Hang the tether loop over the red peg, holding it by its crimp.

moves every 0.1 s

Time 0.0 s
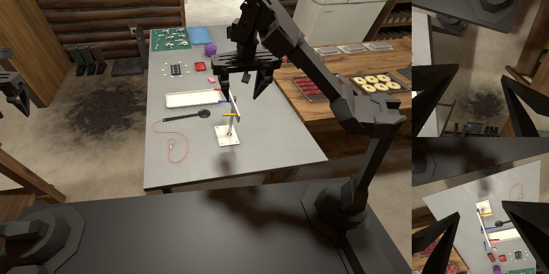C550 R522580349501600500401501490066 L370592345500600499401500490066

R502494499501500502500 L500497500501500500500
L504499501501504500500
L510504502501511500496
L520510505501523500500
L530517507501534500497
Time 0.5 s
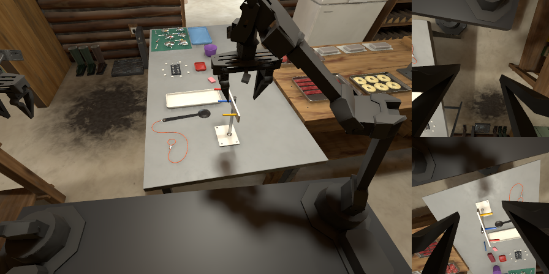C550 R522580349501600500401501490066 L374594346500600499400500505059

L539522510501544500500
L546527511501552500496
L551531513500557500500
L554533514500560500496
L557534514500560500500
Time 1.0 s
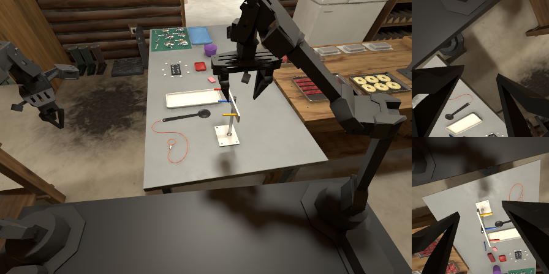C550 R522580349501600500401501490066 L393605350500600499432501573051

L558535515500560499496
L561535516500560499500
L563534517501560499496
L566535518502561499500
L568534519504561498495
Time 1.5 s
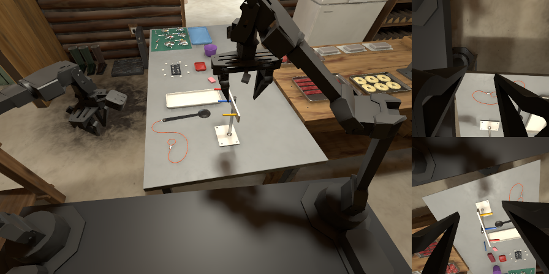C550 R522580349501600500401501490066 L415619356499600498504502600043

L570534520505560497500
L571535520506560496496
L571536520507559496500
L570538521507558496497
L566540521507555497500
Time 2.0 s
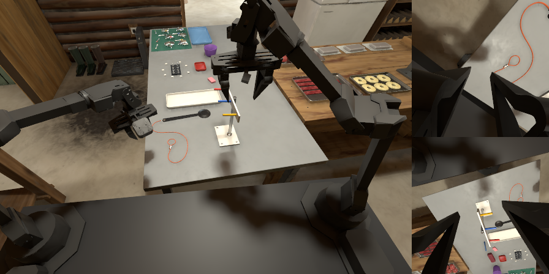C550 R522580349501600500401501490066 L442636363502600503579497561031

L559543521506550498500
L547543519505541499500
L534541518504532499500
L522532515503523499500
L514522513502515499500
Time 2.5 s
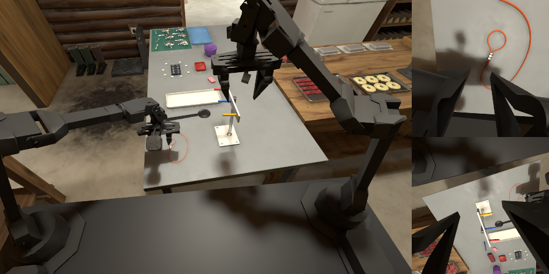C550 R522580349501600500401501490066 L458655369504600504600496506031

L510512510502509499500
L507504507502505499500
L506499506
hold
hold
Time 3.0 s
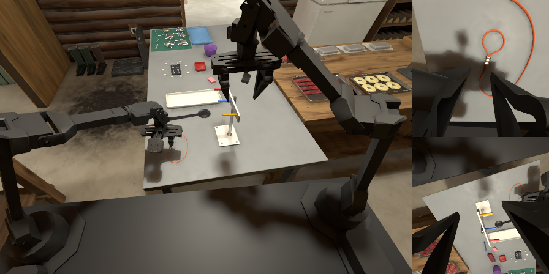C550 R522580349501600500401501490066 L460660370504600504600496498031

hold
L506498508501501499497
L508503511500501500494
L508507514499502501500
L508509514498501501496
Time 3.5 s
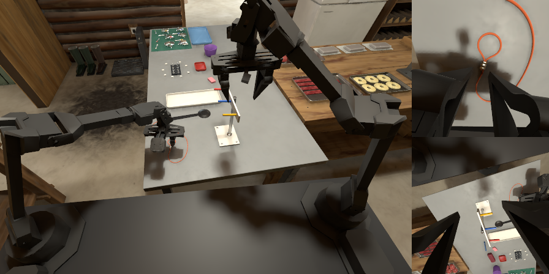C550 R522580349501600500401501490066 L461663372502600502600498497021

L506508512499501501500
L504506508499500501495
L504501505
L503498504
hold
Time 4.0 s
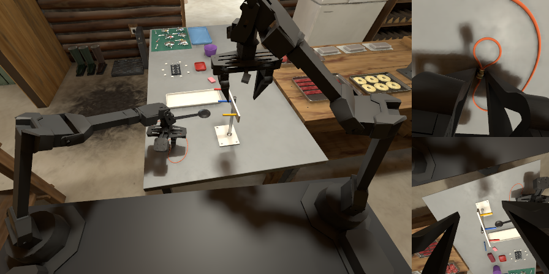C550 R522580349501600500401501490066 L462667374500600500600500497016

hold
L503495504501500499484
hold
hold
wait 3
L504479505503499494500
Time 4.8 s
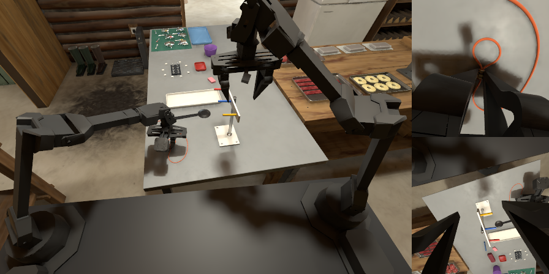C550 R522580349501600500401501490066 L462667374500600500600500497008

L507462506505497488500
L511442509508494480500
L516424513511491473500
L520417519511488467500
L524417523511485463500
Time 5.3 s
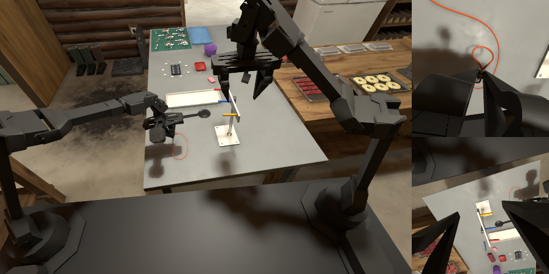C550 R522580349501600500401501490066 L467649378527596509596473505008

L528418528510483461500
L530418530510482460500
L532416531510481459500
L533414532510481459500
L535421532508481461500
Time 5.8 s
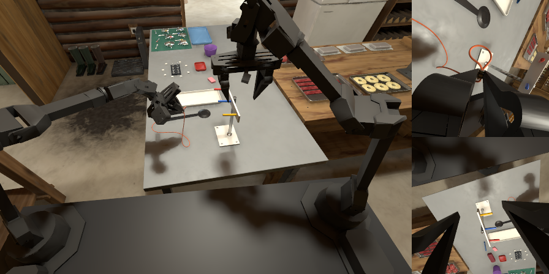C550 R522580349501600500401501490066 L479624389565570529567429522008

L539430531507483464500
L543443526505487469500
L546461519504491476500
L541477511502495484500
L531482506502498489500
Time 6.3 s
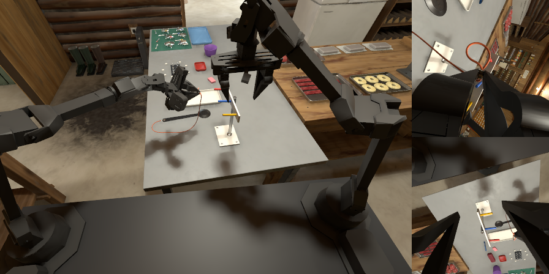C550 R522580349501600500401501490066 L495610398579544543536411526008

L519485504
L510486504502499495500
L505486504502499496500
L504486502
hold
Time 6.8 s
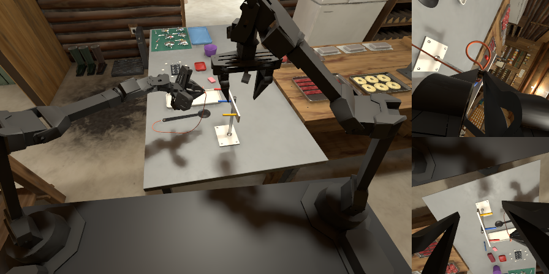C550 R522580349501600500401501490066 L498610399580542543533409527008

hold
hold
hold
hold
hold
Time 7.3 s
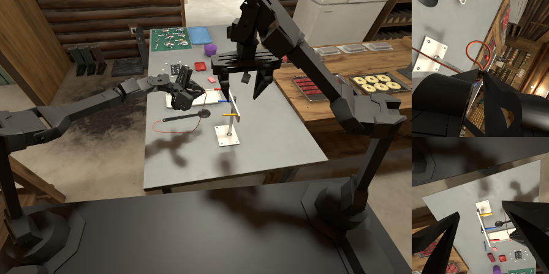C550 R522580349501600500401501490066 L498610399580542543533409527008

hold
hold
hold
hold
hold
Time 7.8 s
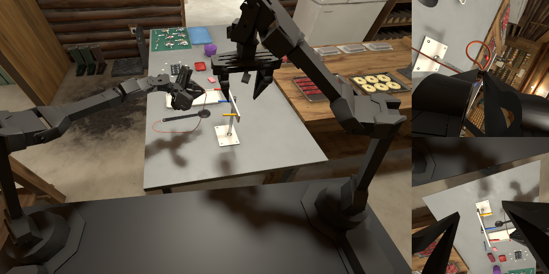C550 R522580349501600500401501490066 L498610399580542543533409527008

hold
hold
hold
hold
hold
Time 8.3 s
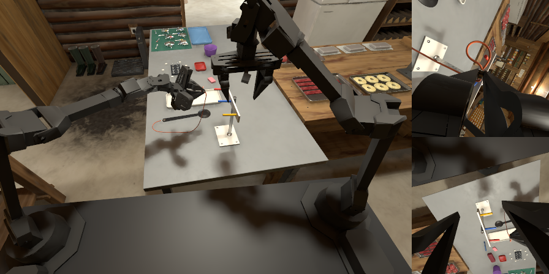C550 R522580349501600500401501490066 L498610399580542543533409527008

hold
L510487503503500497500
L518487506504501496500
L527487507505502495500
L531487507505503494500
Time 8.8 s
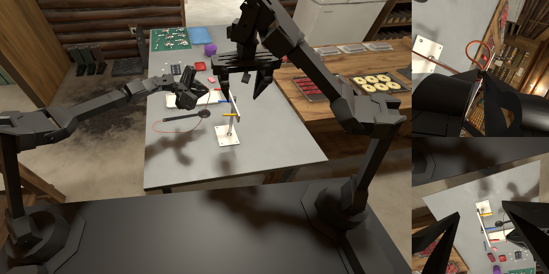C550 R522580349501600500401501490066 L503610400582539543531408524008

L531488506505503494500
L529489506504502494500
L527491505505502495500
L526493504506503496500
L521499503508504500500
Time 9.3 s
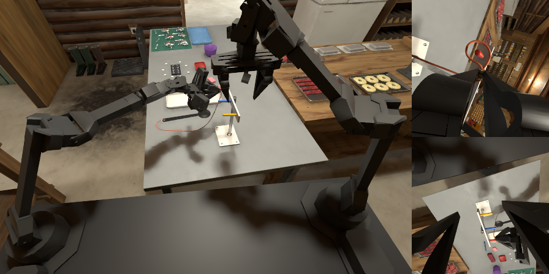C550 R522580349501600500401501490066 L514612403585534541529406518008

L515505502511505503500
L507511503514506507500
L502515504515507509500
L499513506515506508500
L497509508514505507500
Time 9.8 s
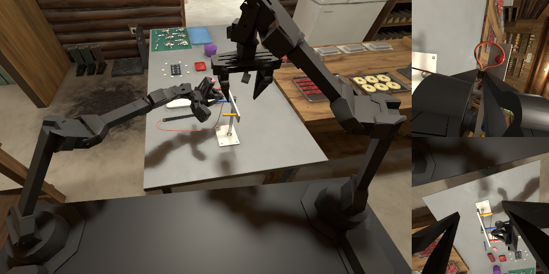C550 R522580349501600500401501490066 L517621403584537539542409498008

L496504509511503505500
L496501508508502504500
hold
L499492504
hold
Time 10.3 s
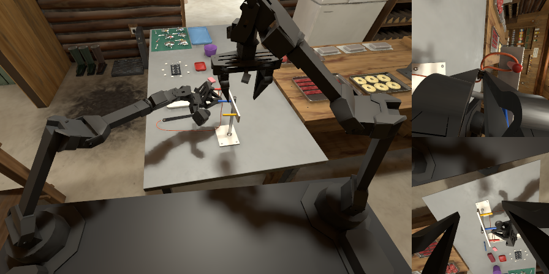C550 R522580349501600500401501490066 L515626405583540540547412490008

hold
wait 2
L500482500
hold
hold
L500481500502500497500
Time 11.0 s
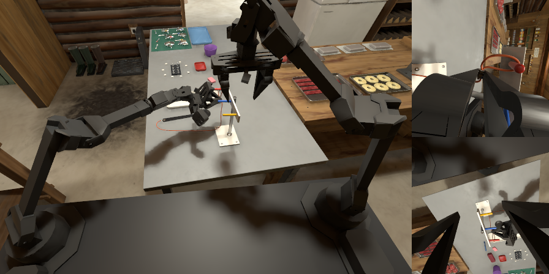C550 R522580349501600500401501490066 L515626405582540540548413490008

L501481500502500497520
hold
hold
hold
L500481500
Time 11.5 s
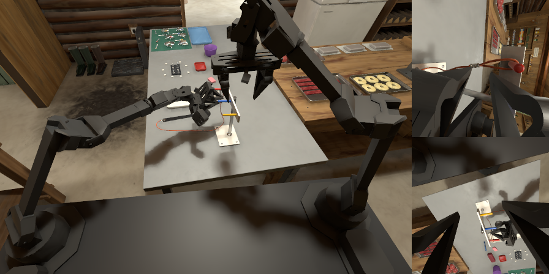C550 R522580349501600500401501490066 L515626405583540540547413490028

L494477499502499498500
L486472496501499498500
L473469493500498500503
L462463491500496500507
L453465489498495501500
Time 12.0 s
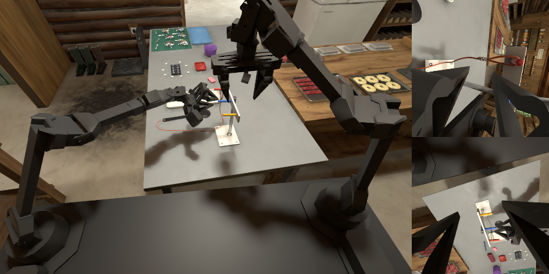C550 R522580349501600500401501490066 L508626402580545539551414494035

L448471486497495502503
L450475486497495502500
L454477486498495501500
L463478488499496500500
L473479491500497499500
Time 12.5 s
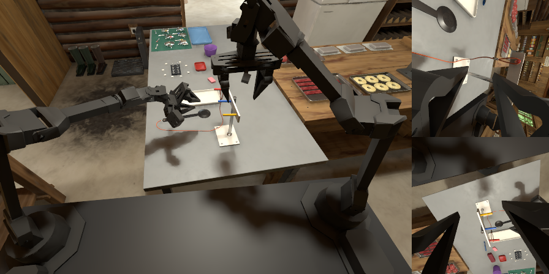C550 R522580349501600500401501490066 L490625397575552541556417503038

L483478495
L490478497
hold
hold
hold
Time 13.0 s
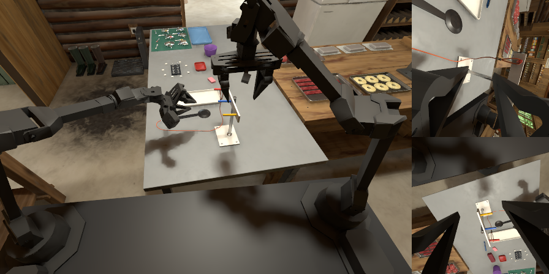C550 R522580349501600500401501490066 L487626396574553541557418505038

hold
hold
hold
hold
hold
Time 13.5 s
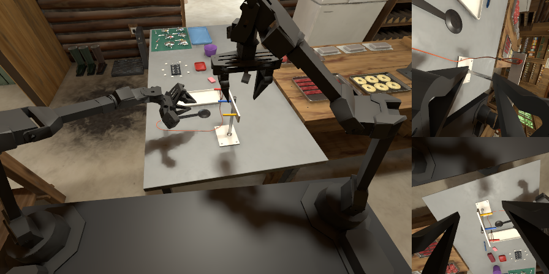C550 R522580349501600500401501490066 L487626396574553541557418505038

done
